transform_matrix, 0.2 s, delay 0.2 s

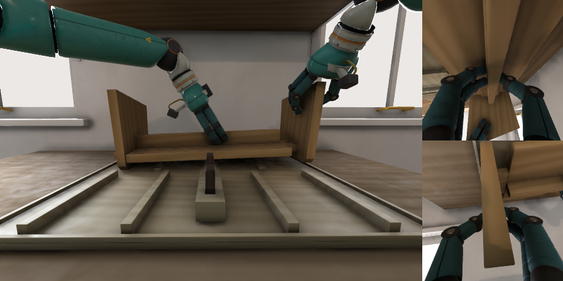R 634 -232 158, 68 9 -72, -4 100 8, 14, tips 0 -16 145, 12 15 146, -12 15 146. L 661 -24 82, 16 -53 -83, 98 1 18, 13, tips 0 15 144, 12 -16 146, -12 -14 146. Base. Head 0 8. Camera 185 0 137, 99 0 -14, 0 -100 0
right matrix: -0.727 -0.041 0.685 0.634 0.028 0.996 0.089 -0.232 -0.686 0.084 -0.723 0.158; gripper: 0.014; thumb: 0.000 -0.016 0.145; index: 0.012 0.015 0.146; middle: -0.012 0.015 0.146
left matrix: 0.083 0.984 0.157 0.661 0.847 0.013 -0.532 -0.024 -0.525 0.177 -0.832 0.082; gripper: 0.013; thumb: 0.000 0.015 0.144; index: 0.012 -0.016 0.146; middle: -0.012 -0.014 0.146
base: 0.000 0.000 0.000
head: -0.001 0.140

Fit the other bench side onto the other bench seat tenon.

right matrix: -0.725 -0.043 0.687 0.633 0.030 0.995 0.093 -0.206 -0.688 0.088 -0.720 0.158; gripper: 0.000; thumb: 0.000 0.005 0.135; index: 0.012 -0.002 0.139; middle: -0.012 -0.004 0.136
left matrix: 0.086 0.983 0.161 0.660 0.846 0.014 -0.533 -0.024 -0.527 0.181 -0.831 0.087; gripper: 0.000; thumb: 0.000 -0.005 0.134; index: 0.012 0.001 0.139; middle: -0.012 0.001 0.139
